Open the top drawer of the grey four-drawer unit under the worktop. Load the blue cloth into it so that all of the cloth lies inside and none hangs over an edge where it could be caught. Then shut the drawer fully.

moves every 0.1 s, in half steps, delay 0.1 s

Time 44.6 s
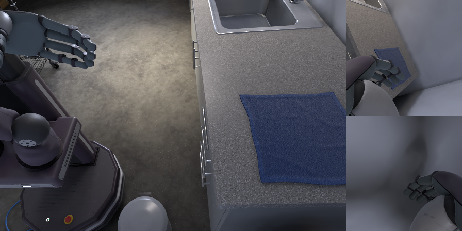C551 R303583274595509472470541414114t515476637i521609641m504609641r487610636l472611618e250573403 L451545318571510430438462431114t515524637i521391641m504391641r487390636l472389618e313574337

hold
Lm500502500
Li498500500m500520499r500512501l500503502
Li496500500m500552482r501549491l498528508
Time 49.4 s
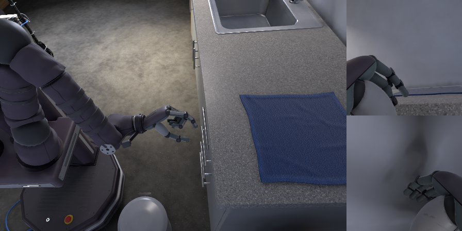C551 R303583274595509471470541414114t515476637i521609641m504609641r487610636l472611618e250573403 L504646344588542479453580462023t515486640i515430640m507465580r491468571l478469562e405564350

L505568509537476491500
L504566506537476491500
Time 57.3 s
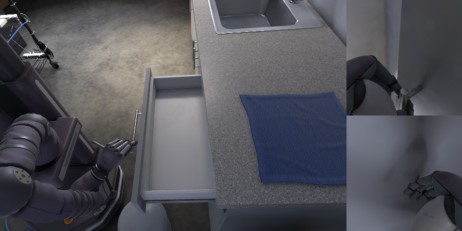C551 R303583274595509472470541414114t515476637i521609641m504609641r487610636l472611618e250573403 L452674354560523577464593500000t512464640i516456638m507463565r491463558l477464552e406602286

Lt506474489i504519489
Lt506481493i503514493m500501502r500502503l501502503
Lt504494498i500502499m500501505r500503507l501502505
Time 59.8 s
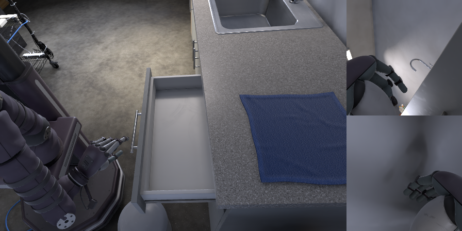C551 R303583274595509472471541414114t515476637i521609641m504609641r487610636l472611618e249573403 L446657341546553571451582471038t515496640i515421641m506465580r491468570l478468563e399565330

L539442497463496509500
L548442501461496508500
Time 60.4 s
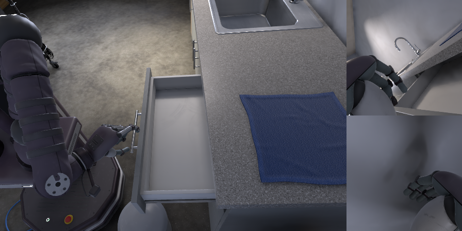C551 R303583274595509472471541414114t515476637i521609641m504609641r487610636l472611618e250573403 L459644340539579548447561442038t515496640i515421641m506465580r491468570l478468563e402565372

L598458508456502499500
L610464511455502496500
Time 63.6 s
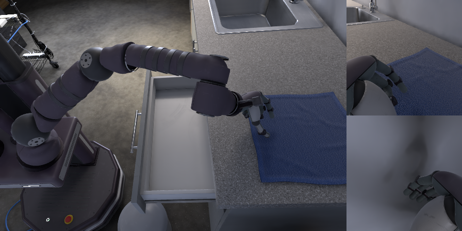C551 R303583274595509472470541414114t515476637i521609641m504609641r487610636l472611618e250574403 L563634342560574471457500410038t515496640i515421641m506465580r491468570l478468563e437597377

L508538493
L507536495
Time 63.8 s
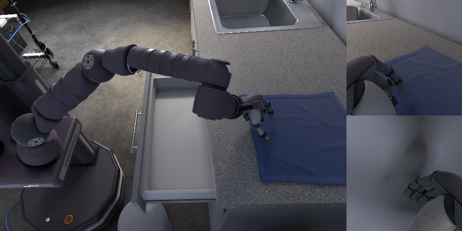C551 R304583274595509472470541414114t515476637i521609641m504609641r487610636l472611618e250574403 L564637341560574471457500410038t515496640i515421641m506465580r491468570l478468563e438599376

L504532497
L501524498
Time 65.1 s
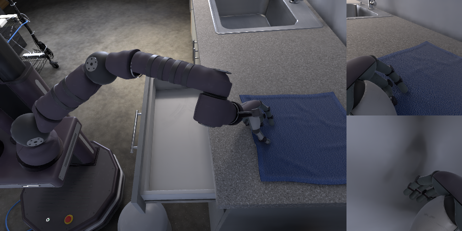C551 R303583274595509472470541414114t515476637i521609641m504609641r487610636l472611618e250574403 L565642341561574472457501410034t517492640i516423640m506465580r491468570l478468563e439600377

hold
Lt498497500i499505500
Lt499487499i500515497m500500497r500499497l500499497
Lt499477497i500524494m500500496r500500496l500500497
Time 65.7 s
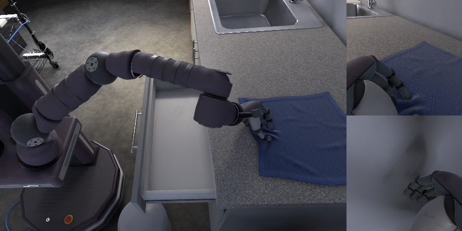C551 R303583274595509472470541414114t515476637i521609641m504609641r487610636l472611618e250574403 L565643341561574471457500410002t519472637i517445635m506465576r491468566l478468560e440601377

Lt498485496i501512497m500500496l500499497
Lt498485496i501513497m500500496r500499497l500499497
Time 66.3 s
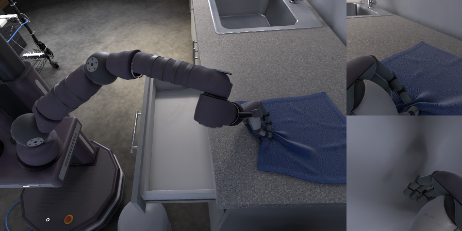C551 R303583274595509472470541414114t515476637i521609641m504609641r487610636l472611618e250574403 L565642341561574471457500410000t519469638i516449636m507464568r491465560l478466554e440601377

Lt499480494m500498498r500499498l499499498
Lt499479493i503517493r500499499l499499499
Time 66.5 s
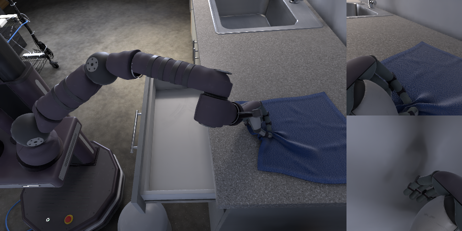C551 R303583274595509472470541414114t515476637i521609641m504609641r487610636l472611618e250574403 L565642341561574471457500410000t519469638i517450637m507463566r491464558l478465552e440601377

Lt498478493i501518493
hold
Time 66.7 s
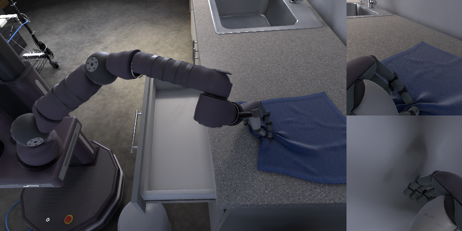C551 R303583274595509472470541414114t515476637i521609641m504609641r487610636l472611618e250574403 L565642341561574471457500410000t520469638i517450637m507462566r491464558l477465552e440601377

Li501518492
Lt500476492i504519492
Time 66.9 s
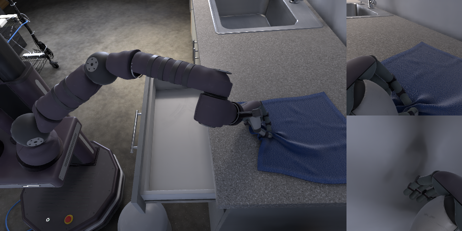C551 R303583274595509472470541414114t515476637i521609641m504609641r487610636l472611618e250574403 L565642341561574471457500410000t518470639i515451637m507462566r491464558l477465552e440600377

hold
L495502502
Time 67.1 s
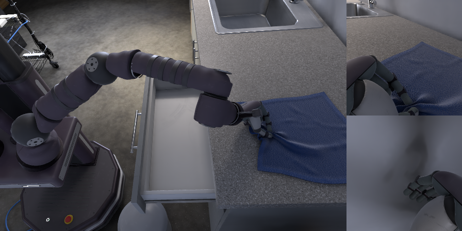C551 R303583274595509472470541414114t515476637i521609641m504609641r487610636l472611618e250574403 L565643341561574471457500410000t523470639i523452638m507462566r491464558l477465552e440601377

L489484504502502501500
L480464508502504501500i494517491
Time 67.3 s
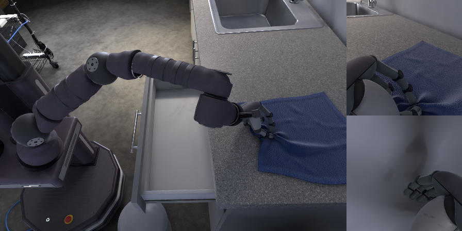C551 R304583274595509472470541414114t515476637i521609641m504609641r487610636l472611618e250574403 L565642341560574471457500410000t523470639i525453638m507462566r491464558l477465552e439600377

L471442515504506502500e471460515
L458422522504506502500
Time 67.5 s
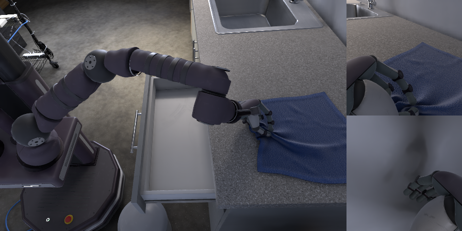C551 R304583274595509472470541414114t515476637i521609641m504609641r487610636l472611618e250574403 L562638342560575471456500410000t516468639i523453638m507462566r491464558l477465552e437597379

L447408528504508502500
L435400533504510502500t503478492
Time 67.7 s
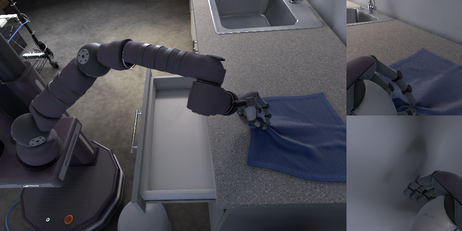C551 R304583274595509472470541414114t515476637i521609641m504609641r487610636l472611618e249573403 L558630345559575471454501411000t514467639i523453638m507462566r491464558l477465552e432592381

L428398539505510503500
L424402539505510503500
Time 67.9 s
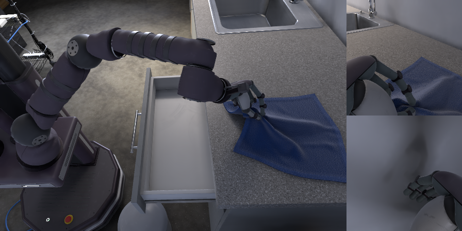C551 R304583274595509472470541414114t515476637i521609641m504609641r487610636l472611618e249573403 L552622348557576470451502413000t514467639i523453638m507462566r491464558l477465552e426586384

L423408540505510503500
L417414542505510503500
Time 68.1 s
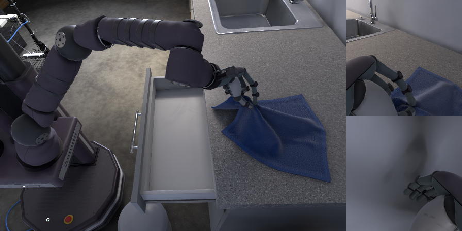C551 R304583274595509472470541414114t515476637i521609641m504609641r487610636l472611618e249573403 L545613352556577470449503414000t514466639i523453638m507462566r491464558l477465552e419581388

L414416545505510503500
L408420549505510503500
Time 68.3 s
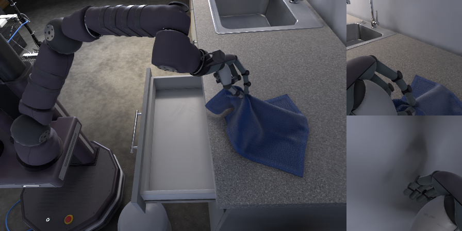C551 R304583274595509472470541414114t515476637i521609641m504609641r487610636l472611618e250573403 L538606356555578469446505416000t514466639i523453638m507462566r491464558l477465552e412578392

L404424551505510503500
L401428554505510503500
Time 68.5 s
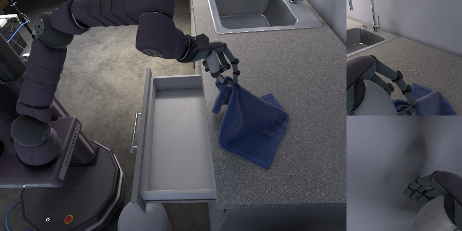C551 R304583274595509472470541414114t515476637i521609641m504609641r487610636l472611618e250573403 L529600360553579469444506418000t514466639i523453638m507462566r491464558l477465552e405577397

L395432556504510502500
L392436559504510502500
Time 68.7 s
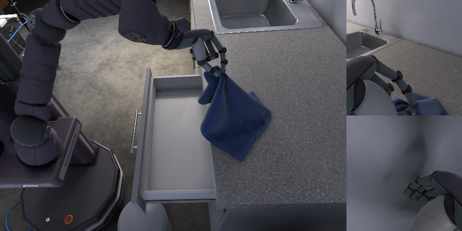C551 R304583274595509472470541414114t515476637i521609641m504609641r487610636l472611618e250573403 L520594365552580469441507419000t514466639i523453638m507462566r491464558l477465552e397577402

L391442560504510502500
L392448559505510503500
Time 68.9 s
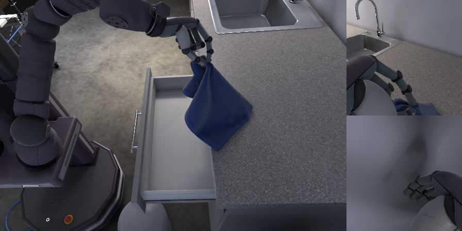C551 R303583274595509472470541414114t515476637i521609641m504609641r487610636l472611618e250573403 L511588370551580468439508421000t514466639i523453638m507462566r491464558l477465552e390578408

L395454556505510504500
L408464549503508504500
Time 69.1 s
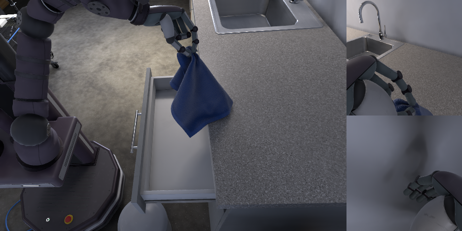C551 R303583274595509472470541414114t515476637i521609641m504609641r487610636l472611618e250573403 L501584375549581468437509423000t514466639i523453638m507462566r491464558l477465552e383580412

L422472542503506504500
L442482532502504501500
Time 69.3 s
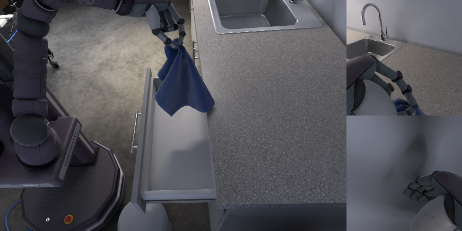C551 R303583274595509472470541414114t515476637i521609641m504609641r487610636l472611618e250573403 L494582379548581468435509425000t514466639i523453638m507462566r491464558l477465552e377582415

L461486521502504501500
L478492509
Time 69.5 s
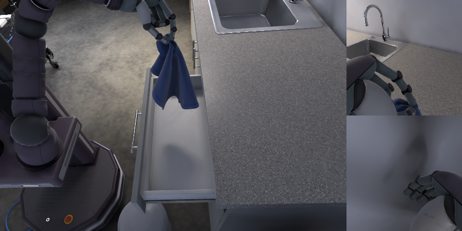C551 R303583274595509472470541414114t515476637i521609641m504609641r487610636l472611618e250573403 L490580382548582468434509425000t514466639i523453638m507462566r491464558l477465552e374583417

hold
hold
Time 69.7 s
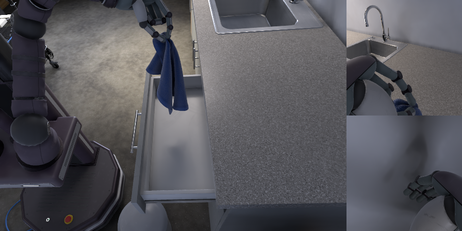C551 R303583274595509472470541414114t515476637i521609641m504609641r487610636l472611618e250573403 L489580382548582468434509426000t514467639i523453638m507462566r491464558l477465552e374583417

hold
hold
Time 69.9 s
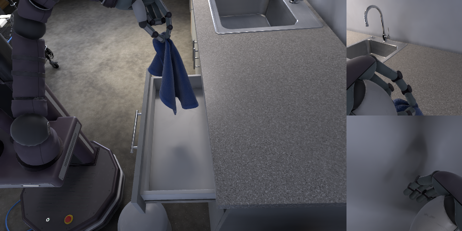C551 R303583274595509472470541414114t515476637i521609641m504609641r487610636l472611618e250573403 L489580382547582468434509426000t514466639i523453638m507462566r491464558l477465552e374583417

hold
hold
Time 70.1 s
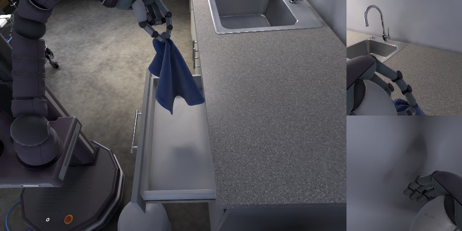C551 R303583274595509472470541414114t515476637i521609641m504609641r487610636l472611618e250573403 L489580382547582468434509426000t514466639i523453638m507462566r491464558l477465552e374583417

L501500498
hold
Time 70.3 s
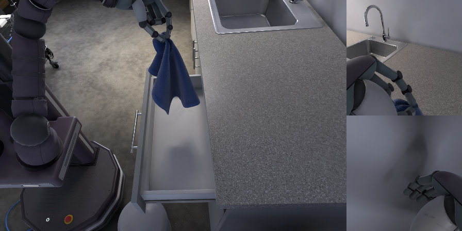C551 R303583274595509472470541414114t515476637i521609641m504609641r487610636l472611618e250573403 L489580382547582468434509426000t514466639i523453638m507462566r491464558l477465552e374583417

hold
hold
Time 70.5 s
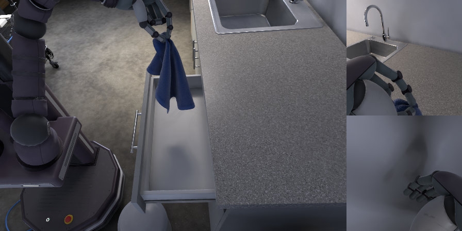C551 R303583274595509472470541414114t515476637i521609641m504609641r487610636l472611618e250573403 L489580383547582468434509426000t514466639i523453638m507462566r491464558l477465552e374583417

hold
hold
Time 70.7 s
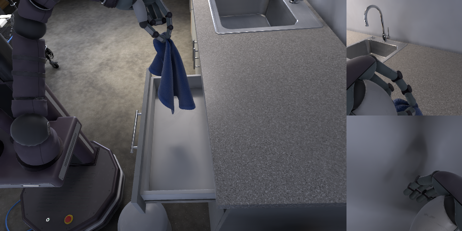C551 R303583274595509472470541414114t515476637i521609641m504609641r487610636l472611618e250573403 L489580383547582468434509426000t514466639i523453638m507462566r491464558l477465552e374583417

L500510496
L501522494
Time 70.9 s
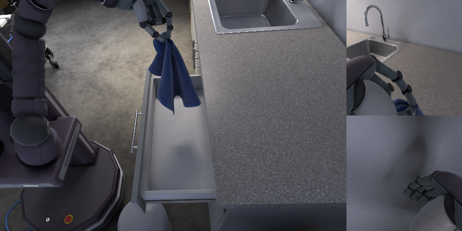C551 R303583274595509472470541414114t515476637i521609641m504609641r487610636l472611618e250573403 L489581382547582468434509426000t514466639i523453638m507462566r491464558l477465552e374583418

L503544495502502501500
L505564494502504501500
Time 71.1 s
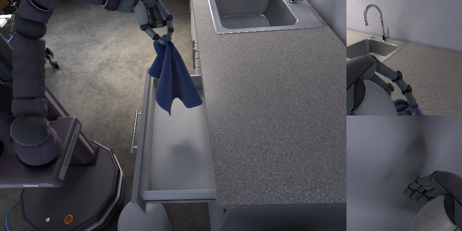C551 R303583274595509472470541414114t515476637i521609641m504609641r487610636l472611618e250573403 L489584382547582468433509426000t514467639i523453638m507462566r491464558l477465552e373584419

L510588494502504501500
L511604490502506501500
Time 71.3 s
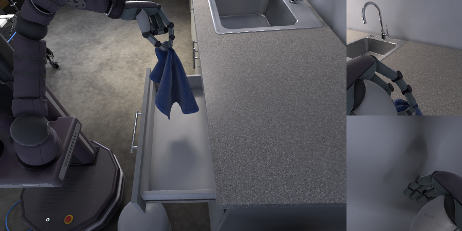C551 R303583274595509472470541414114t515476637i521609641m504609641r487610636l472611618e250573403 L490591382547582468432509427000t514467639i523453638m507462566r491464558l477465552e373587421

L511614486504506502500
L511618481504506502500
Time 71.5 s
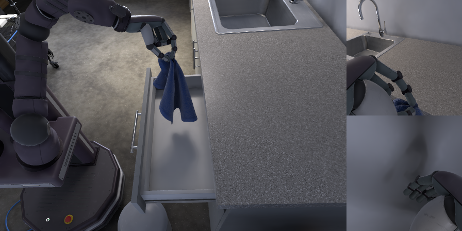C551 R303583274595509472470541414114t515476637i521609641m504609641r487610636l472611618e250573403 L491602381546583467431510428000t514467639i523453638m507462566r491464558l477465552e373590423

L511616472504506502500
L510614465504506502500
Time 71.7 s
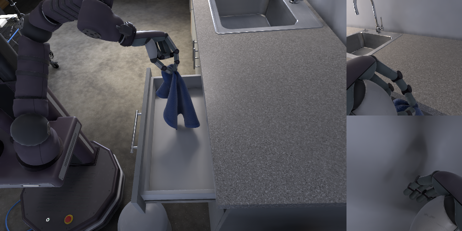C551 R303583274595509472470541414114t515476637i521609641m504609641r487610636l472611618e250573403 L493612379545583468430510429000t514467639i523453638m507462566r491464558l477465552e373592425

L510612456504508500500
L509610449504508500500
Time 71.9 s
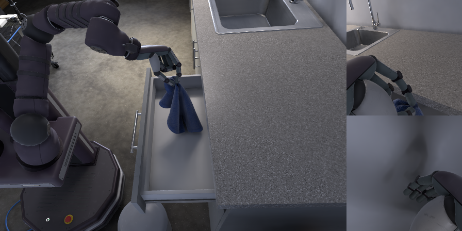C551 R303583274595509472470541414114t515476637i521609641m504609641r487610636l472611618e250573403 L494623375544584468428511431000t514467639i523453638m507462566r491464558l477465552e374593425

L508606442504506502500
L505600434504506502500
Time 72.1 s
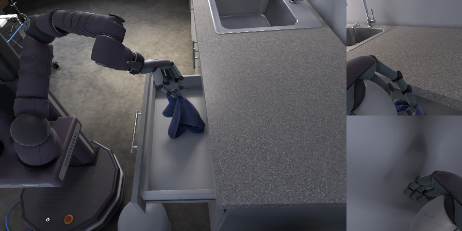C551 R303583274595509472470541414114t515476637i521609641m504609641r487610636l472611618e250573403 L494632371543584467427511433000t514467639i523453638m507462566r491464558l477465552e377592424

L504596427504506502500
L504592422504506502500e560484473
